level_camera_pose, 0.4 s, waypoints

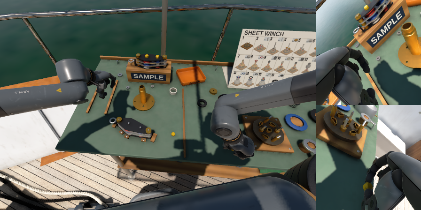R 301 566 190, 0 100 0, 95 0 -32, 4, tips 17 31 107, 25 58 109, 6 44 68, -13 40 60. L -228 489 435, -2 100 0, -24 -1 -97, 19, tips 17 -22 108, 26 -71 109, 6 -44 75, -13 -40 67. Base. Head -10 54. Camera 610, 0 81 59, 100 0 0
R575642298500600500595500468004t500500500i500500500m500500500r500500500 L443622359498600500476499403019t500500500i500500500m500500500r500500500 B500500500 E500500

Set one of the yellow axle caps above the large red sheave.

R557638307500600500600500495000t501505499i499495498m500500495r500501498
